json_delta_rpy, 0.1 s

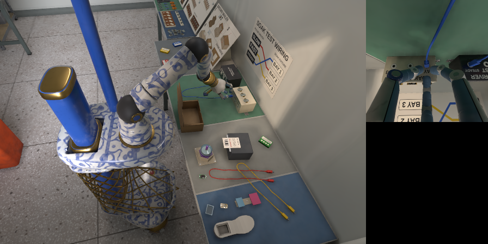R 567 358 863, 69 14 -71, 20 91 37, 16, tips 0 -17 146, 14 8 146, -13 7 146. Base. Camera 208 -567 1808, 6 60 -80, 100 -5 4

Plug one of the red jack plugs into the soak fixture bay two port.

{"arm": {"position": {"x": -1.9, "y": -6.8, "z": 16.4}, "rotation": {"roll": -0.2, "pitch": 1.5, "yaw": 0.0}, "grip": 0.18}}
